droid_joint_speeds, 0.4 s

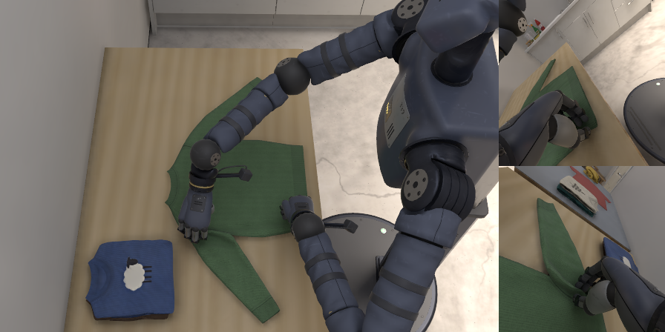R joints 53 -1 -69 60 69 -56 -37, 524 147 16, 1 0 -100, 10 100 0, 9, tips 15 33 125, 21 57 125, 4 58 125, -12 58 122, -28 59 109. L joints 27 57 -71 130 54 -45 -19, 277 95 15, 1 -4 -100, -11 99 -4, 8, tips 15 -35 124, 21 -59 125, 4 -58 125, -12 -56 122, -28 -58 109. Torso joints 731. Base. Camera 407 780 1327, 1 -54 -84, -100 -9 4

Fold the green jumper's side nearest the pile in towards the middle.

[0.00, 0.01, 0.00, 0.01, 0.00, 0.00, 0.00, 1.00, 0.000, 0.012, -0.002, 0.000, -0.014, -0.002, 0.000, -0.013, 0.000, 0.000, -0.018, 0.000, -0.001, -0.016, 0.000, 0.00, -0.02, 0.00, -0.01, -0.01, -0.01, 0.00, 1.00, 0.000, -0.012, 0.001, 0.000, 0.015, 0.001, 0.000, 0.014, 0.000, 0.000, 0.018, 0.000, 0.002, 0.016, 0.000, 0.000, 0.000, 0.000, 0.000]
